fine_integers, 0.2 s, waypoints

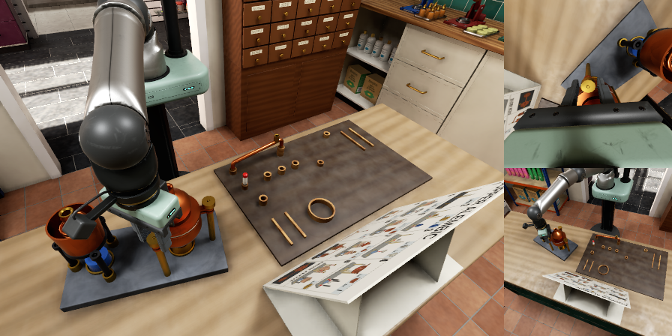R 742 -177 153, 0 0 -100, -82 -57 0, 34. Base. Camera 1053 -181 588, -61 39 -69, 51 86 4
74173,-17666,15292,-27791,14615,-5,3440,0,0,0

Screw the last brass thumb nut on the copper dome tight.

74139,-17667,15298,-30395,7864,7,3440,0,-4,0
